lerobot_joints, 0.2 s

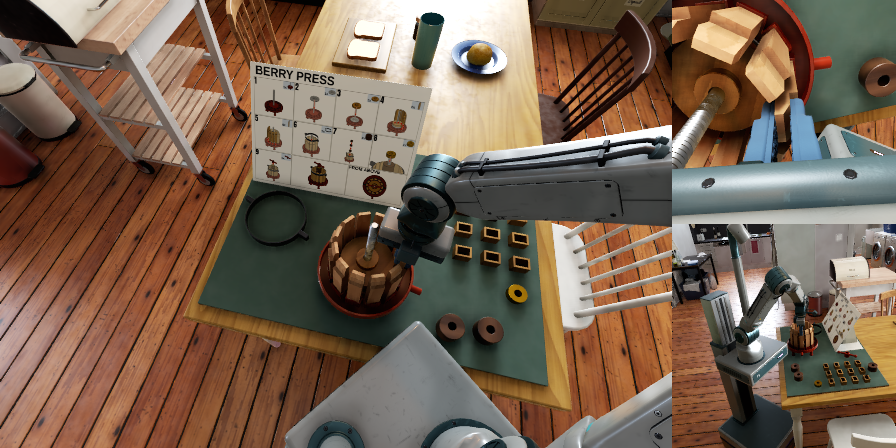R joints -1 35 76 132 -46 50 -101, 213 314 193, -1 -1 -100, 50 -87 1, 10. Torso joints 519. Base. Head 52 61. Camera -36 202 763, 30 38 -87, 79 -61 0
{"j1.pos": -1.4, "j2.pos": 35.2, "j3.pos": 76.0, "j4.pos": 132.1, "j5.pos": -46.3, "j6.pos": 49.9, "j7.pos": -100.8, "grip.pos": 9, "t1.pos": 519.4, "forward.pos": 0.0, "left.pos": 0.0, "turn_left.pos": 0.0, "pan.pos": 52.2, "tilt.pos": 60.9}

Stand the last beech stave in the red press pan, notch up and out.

{"j1.pos": -1.8, "j2.pos": 35.5, "j3.pos": 75.4, "j4.pos": 132.1, "j5.pos": -46.7, "j6.pos": 49.5, "j7.pos": -100.6, "grip.pos": 0, "t1.pos": 519.4, "forward.pos": 0.1, "left.pos": 0.0, "turn_left.pos": 0.0, "pan.pos": 52.2, "tilt.pos": 60.8}
